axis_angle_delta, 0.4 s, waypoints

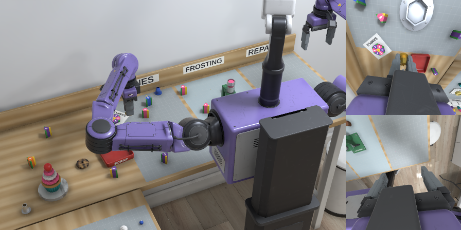R 334 -349 307, 0 0 -100, 0 -100 0, 94. L 416 374 128, 0 1 -100, -100 1 0, 20. Base. Camera -1050 678 1377, 72 -24 -65, -33 -94 -2

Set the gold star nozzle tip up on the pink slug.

right position: 0.0 0.0 0.0; rotation: 1.00 0.01 0.03 0.1
left position: 0.4 -16.1 3.0; rotation: -1.00 0.08 0.00 0.5; gripper: 1.7
base: 0.0 0.0 0.0
